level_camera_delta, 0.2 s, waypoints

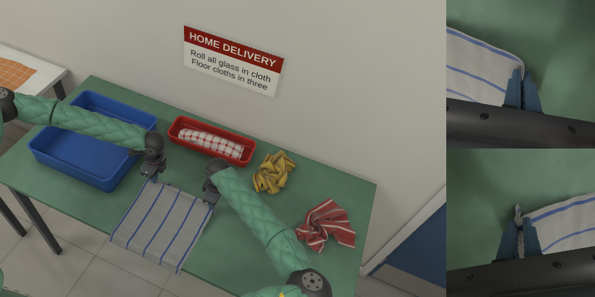R 59 1226 708, -3 100 -7, -41 -8 -91, 9. L -176 1226 814, -4 100 -7, 40 8 91, 3. Camera 2140, 6 78 63, 100 -8 0

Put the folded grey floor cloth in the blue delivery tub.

R510512524494500502497 L510511524495500502501
